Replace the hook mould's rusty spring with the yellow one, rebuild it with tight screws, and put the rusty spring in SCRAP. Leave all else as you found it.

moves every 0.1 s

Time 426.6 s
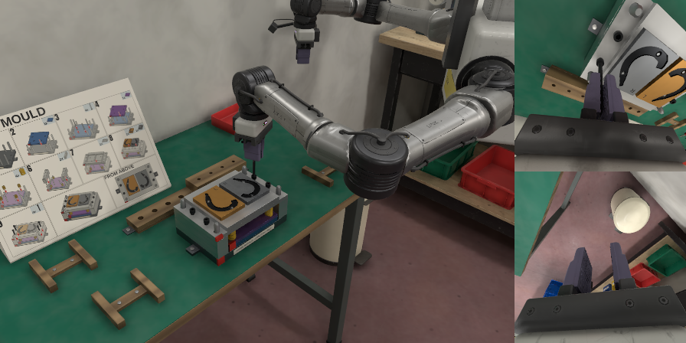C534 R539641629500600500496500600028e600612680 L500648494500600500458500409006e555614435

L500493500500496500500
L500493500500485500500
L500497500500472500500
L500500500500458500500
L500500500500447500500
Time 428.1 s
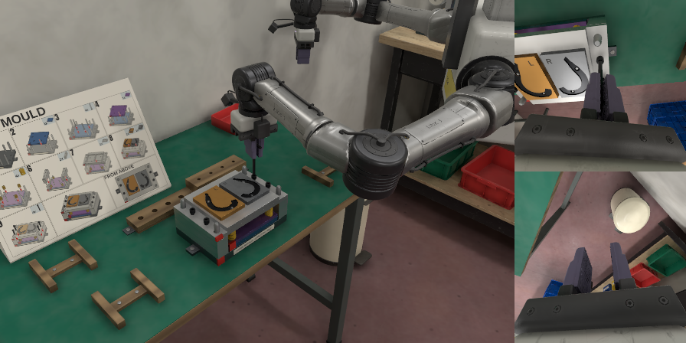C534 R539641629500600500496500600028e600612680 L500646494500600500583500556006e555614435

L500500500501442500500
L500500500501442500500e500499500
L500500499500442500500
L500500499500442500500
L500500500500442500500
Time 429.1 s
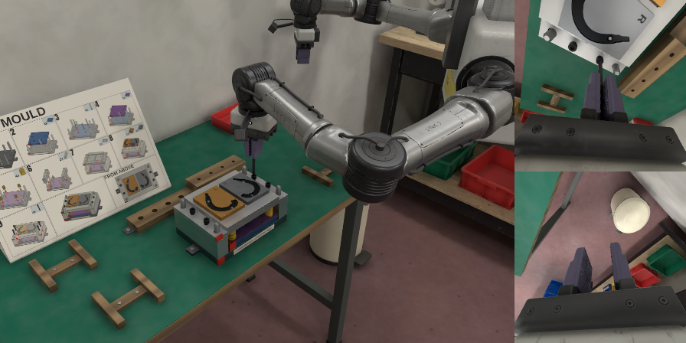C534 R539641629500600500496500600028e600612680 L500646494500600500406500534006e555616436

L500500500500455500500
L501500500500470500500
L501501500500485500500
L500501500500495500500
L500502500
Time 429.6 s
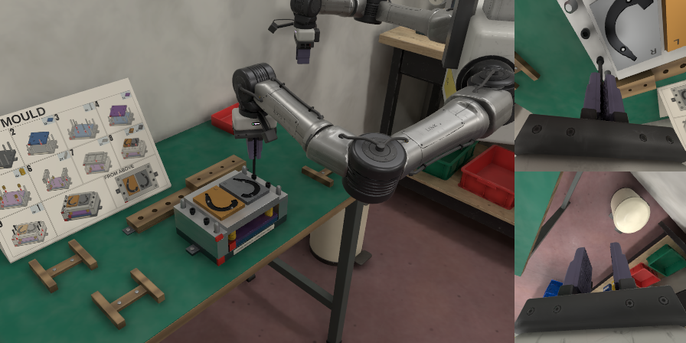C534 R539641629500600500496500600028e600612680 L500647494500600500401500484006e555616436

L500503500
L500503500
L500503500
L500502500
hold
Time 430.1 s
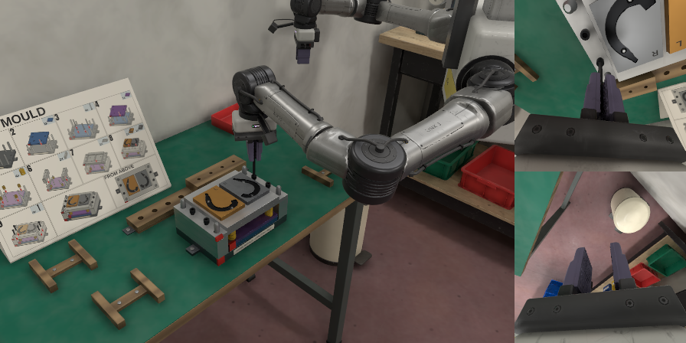C534 R539641629500600500496500600028e600612680 L500648494500600500401500484006e555617436

hold
L500500500500514500500
L500500500500529500500
L500500500500543500500e500495499
L500500500500553500500
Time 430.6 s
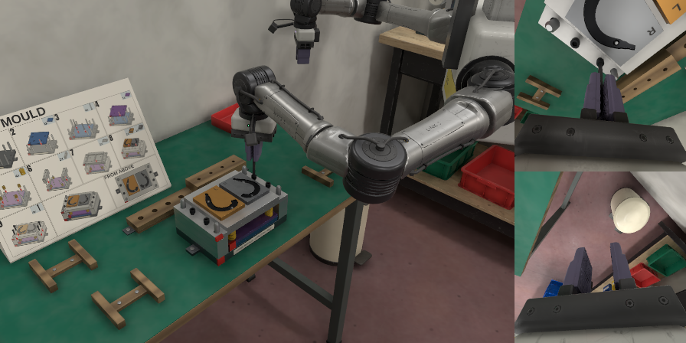C534 R539641629500600500496500600028e600612680 L500648494500600500406500534006e555616435

L500500500500557500500
L500500500500558500500
L500500500500558500500
L500500500500558500500e500498500
L500500500500558500500
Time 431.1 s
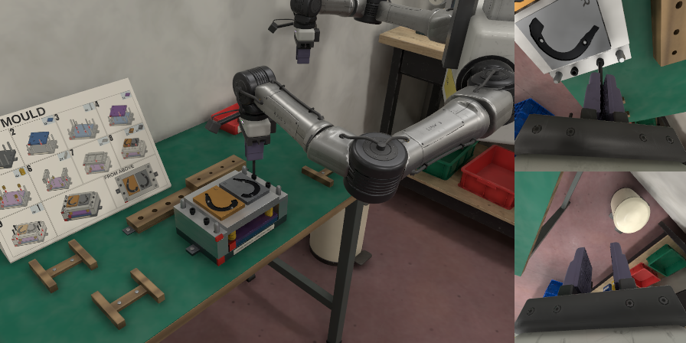C534 R539641629500600500496500600028e600612680 L500648494500600500488500599006e555616435

L500500500500558500500
L500500500500558500500
L500500500499558500500e499497501
L500500500499558500500
L500500500500558500500
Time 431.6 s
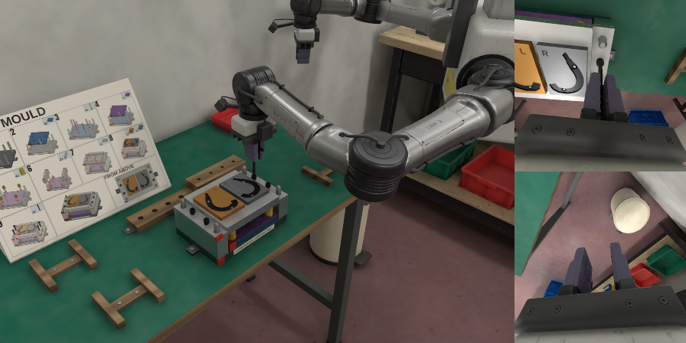C534 R539641629500600500496500600028e600611680 L500648494500600500583500556006e555615435

L500500500500558500500
L500500500500559500500e500495499
L500500500500558500500
L500500500500558500500
L500500500500559500500
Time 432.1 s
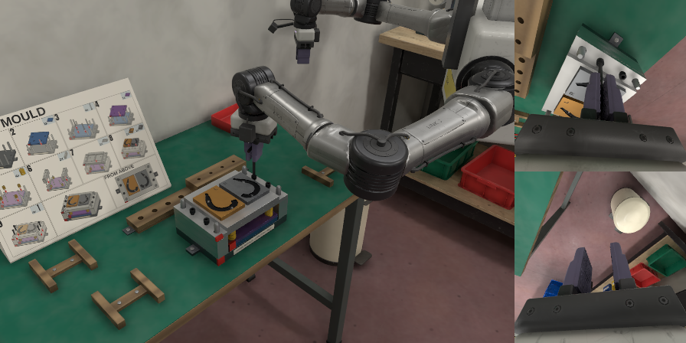C534 R539641629500600500496500600028e600612680 L500648494500600500587500451006e555614435

L500500500500558500500
L500500500500558500500
L500500500500558500500e499497501
L500500500500558500500
L500500500500556500500
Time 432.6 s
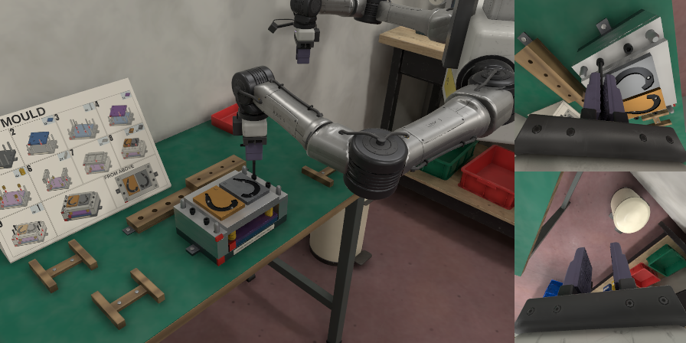C534 R539641629500600500496500600028e600611680 L500649494500600500496500400006e555614435

L500500500500545500500
L500500500500531500500
L500500500500516500500
hold
hold
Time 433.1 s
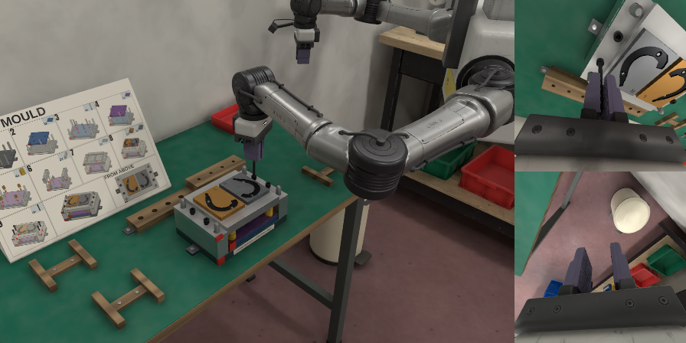C534 R539641629500600500496500600028e600612680 L500649494500600499458500409006e555614435

L500496500500499500500
L500493500500496500500
L500494500500485500500e501494498
L500497500500472500500
L500499499500458500500
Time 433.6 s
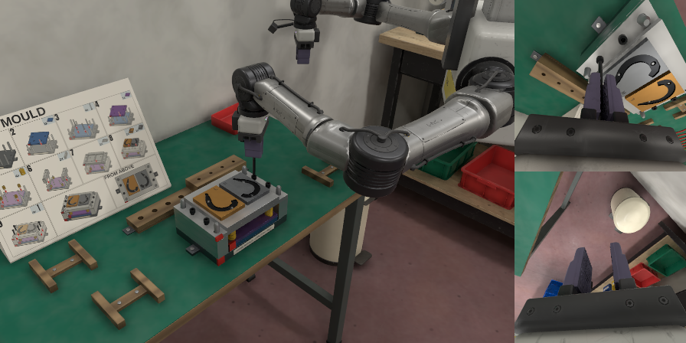C534 R539641629500600500496500600028e600612680 L500646494500600500488500401006e555612435

L500500500500447500500
L500500500500443500500
L500500500500443500500
L500500500500443500500e500499500
L500500500500442500500
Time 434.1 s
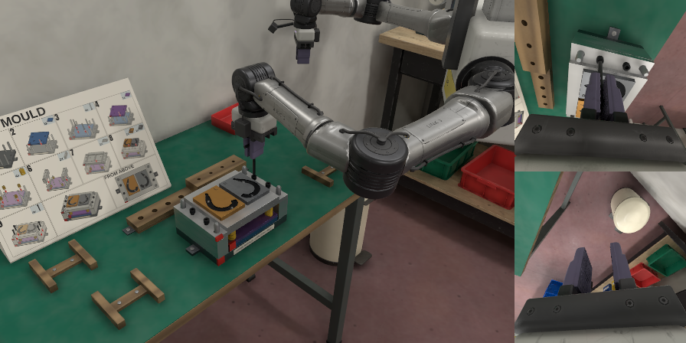C534 R539641629500600500496500600028e600612680 L500646494500600500582500442006e555613435

L500500500500442500500
L500501500500442500500
L500500500500442500500e500499500
L500500500500442500500
L500499500500442500500
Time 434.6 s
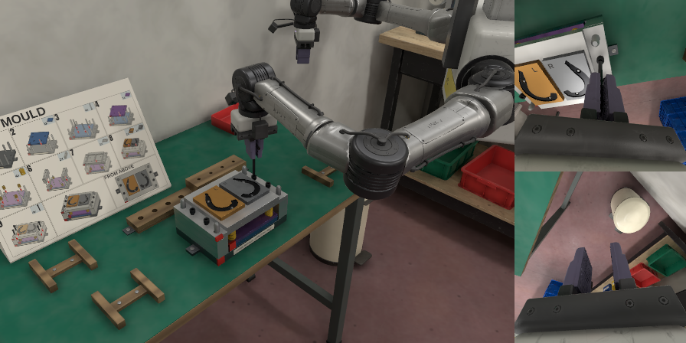C534 R539641629500600500496500600028e600612680 L500647494500600500588500547006e555614435

L500500500500442500500
L500500500500442500500e499499501
L500500500500442500500
L500500500500442500500
L500500500500442500500
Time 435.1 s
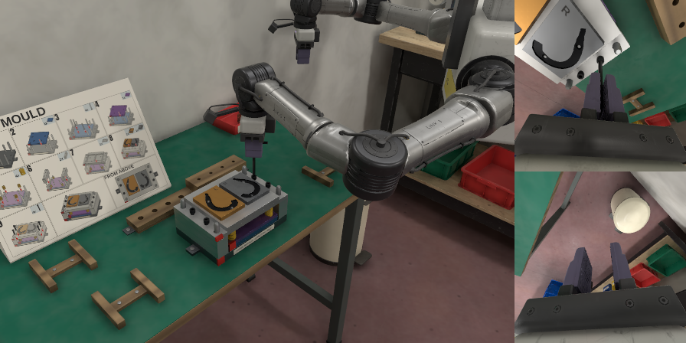C534 R539641629500600500496500600028e600612680 L500647494500600500498500600006e555615435

L500500500500442500500e500500500
L500500500500442500500
L499500500500442500500
L500500500500442500500
L500500500500442501500e500499500
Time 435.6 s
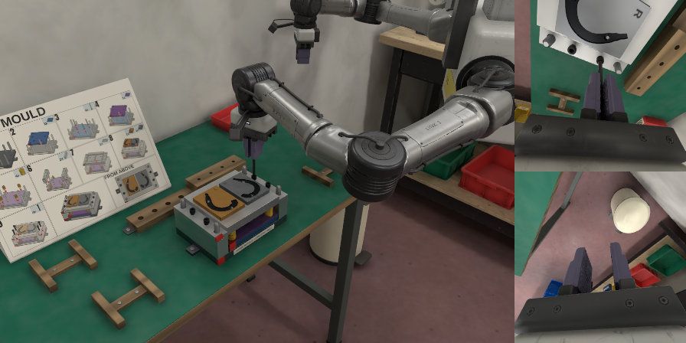C534 R539641629500600500496500600028e600612680 L500647494500600500410500543006e555616436

L500500500500444501500
L500500500500456500500
L500500500500470500500
L500501500500485500500
L500502500500495500500
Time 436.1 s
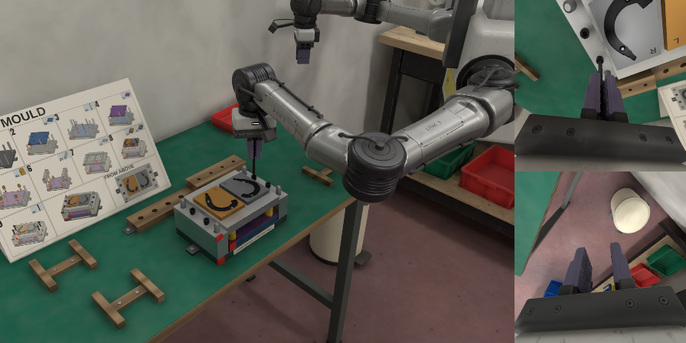C534 R539641629500600500496500600028e600611680 L500647494500600499401500485006e555616436

L500502500
L500503500
L500504500
L500503500
L500502500
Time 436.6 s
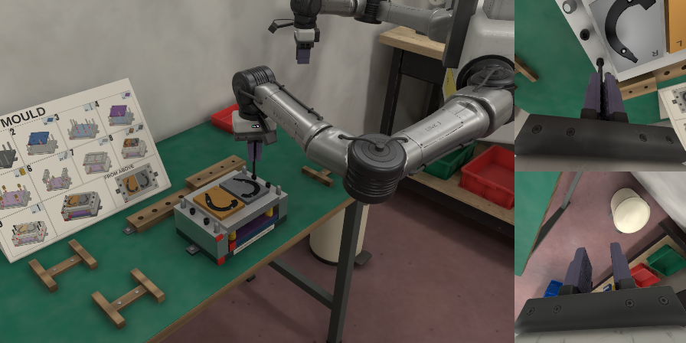C534 R539641629500600500496500600028e600611680 L500648494500600499401500485006e555617436

hold
hold
L500500500500514500500
L500500500500529500500
L500500500500543500500e500496499
L500500500500553500500
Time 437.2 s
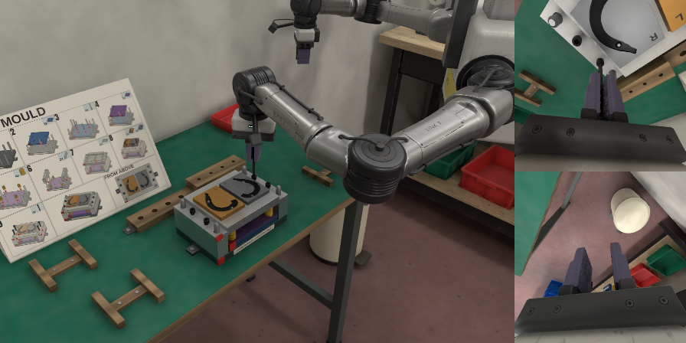C534 R539641629500600500496500600028e600612680 L500649494500600499403500524006e555616435

L500500500500557500500
L500500500500558500500
L500500500500558500500
L500500500500558500500e501496498
L500500500500558500500
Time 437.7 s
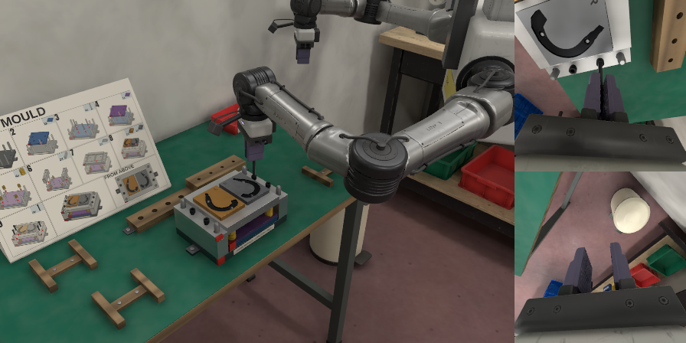C534 R539641629500600500496500600028e600612680 L500649494499600500477500597006e555615435

L499500500500558500500
L500500500500558500500
L500500500499558500500
L500500500499558500500e500497500
L500500500500558500500
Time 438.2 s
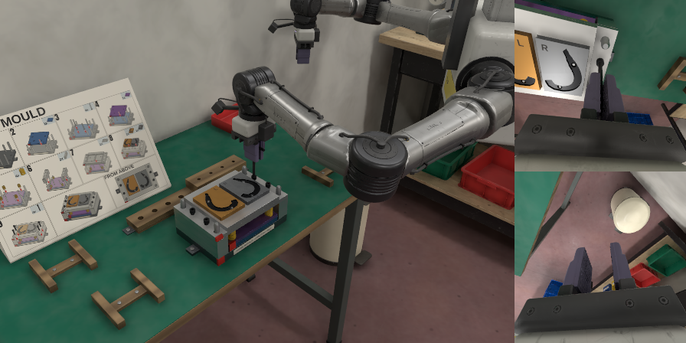C534 R539641629500600500496500600028e600612680 L500649494500600500576500565006e555615435

L500500500500558500500
L500500500500559500500
L500500500500558500500e500498500
L500500500500558500500
L500500500500558500500
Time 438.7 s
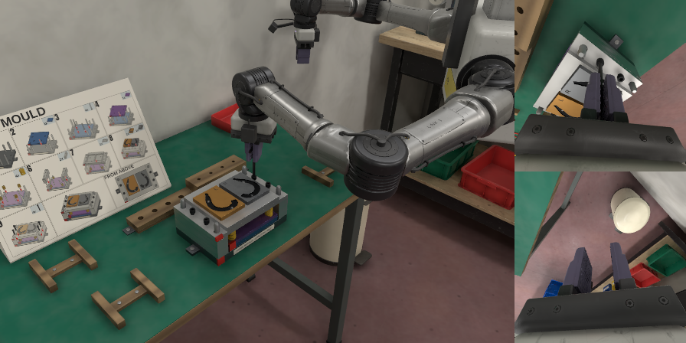C534 R539641629500600500496500600028e600611680 L500649494500600500592500461006e555614435

L500500500500558500500e500496499
L500500500500558500500
L500500500500559500500
L500500500500558500500
L500500500500556500500
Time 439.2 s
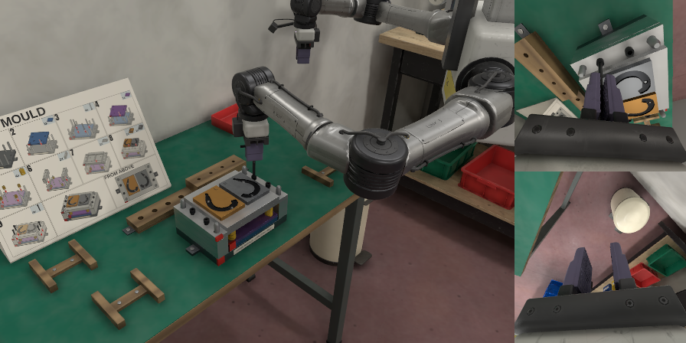C534 R539641629500600500496500600028e600612680 L500649494500600500506500400006e555614435

L500500500500544500500
L500500500500530500500
L500500500500516500500e500497500
hold
hold
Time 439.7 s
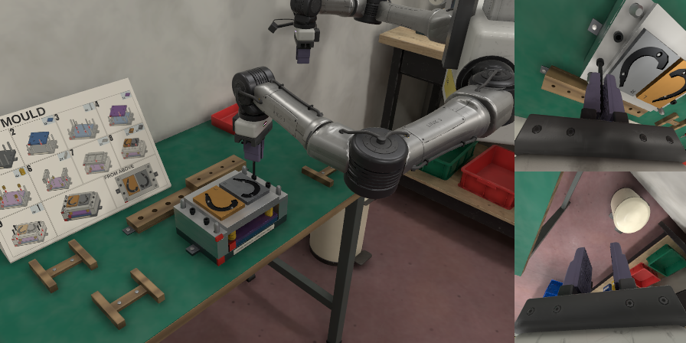C534 R539641629500600500496500600028e600612680 L500649494500600500458500409006e555613435

hold
L500496500500499500500
L500493500500496500500
L500493500500485500500
L500497500500472500500
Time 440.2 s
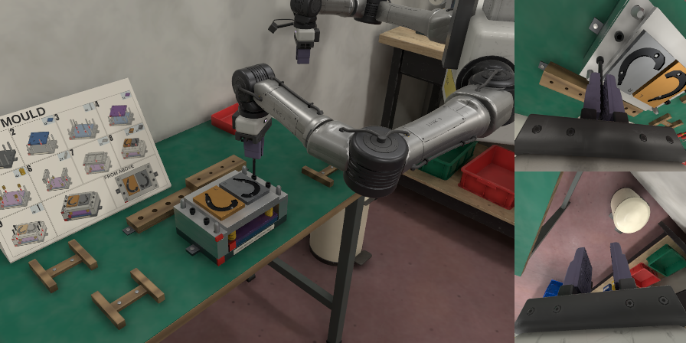C534 R539641629500600500496500600028e600612680 L500647494500600500468500405006e555613435

L500499500500458500500
L500500500500447500500
L500501500500443500500e500500500
L500500500500442500500
L500499500500442500500
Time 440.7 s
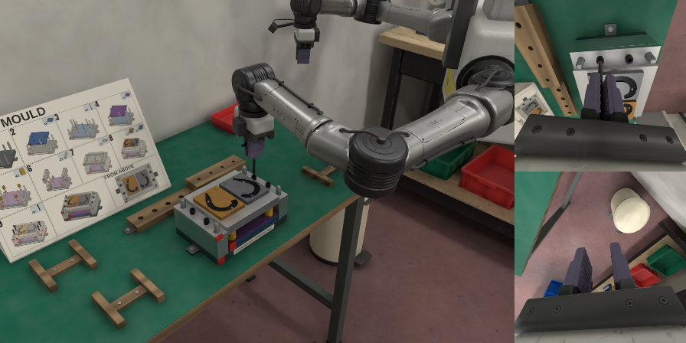C534 R539641629500600500496500600028e600612680 L500647494500600500559500419006e555613435

L500500500500443500500e499499501
L500500500500443500500
L500500500500442500500
L500501500500441500500
L500500500500442500500e499499501
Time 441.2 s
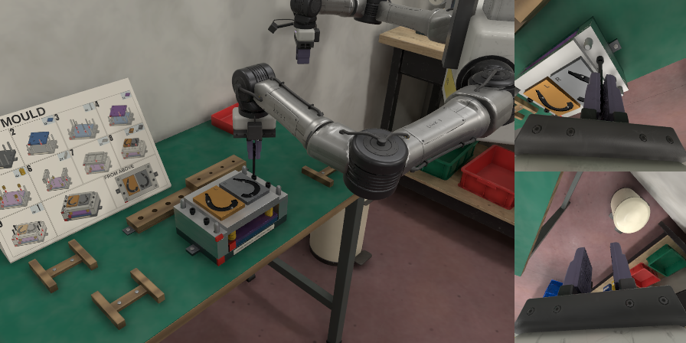C534 R539641629500600500496500600028e600612680 L500647494500600500599500516006e555614435

L500500500500442500500
L500499500500442500500
L500500500500442500500
L500500500500442500500e499499501
L500500500500442500500
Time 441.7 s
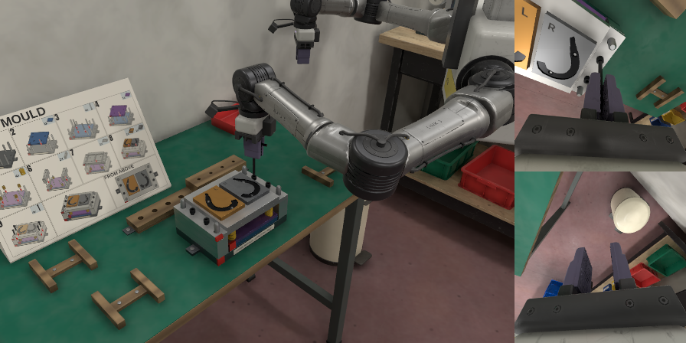C534 R539641629500600500496500600028e600612680 L500647495500600500531500595006e555614435

L500500499500442500500
L500500500500442500500
L500500500500442500500e500500500
L500500500500442500500
L500500500500442500500
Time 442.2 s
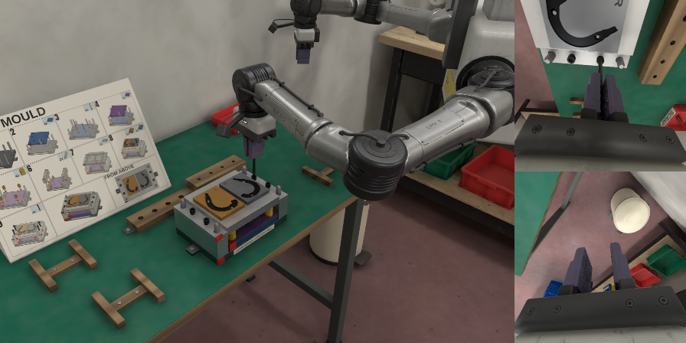C534 R539641629500600500496500600028e600612680 L500647494500600500429500571006e555615435

L500500500500442500500e500500500
L500500500500444500500
L500500500500455501500
L500500500500470501500
L500501500500485500500
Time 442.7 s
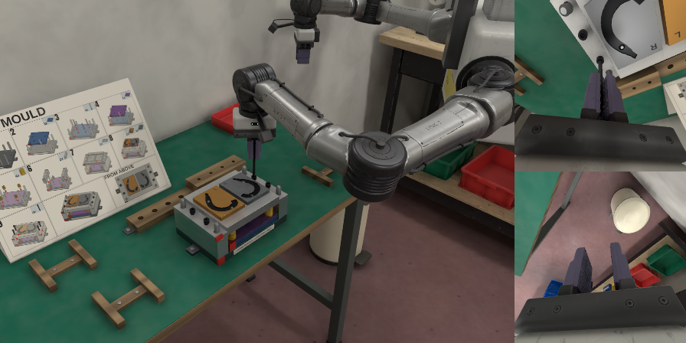C534 R539641629500600500496500600028e600612680 L500647494500600499401500489006e555615435

hold
L500502500500499500500
L500503500
L500504500
L500503500
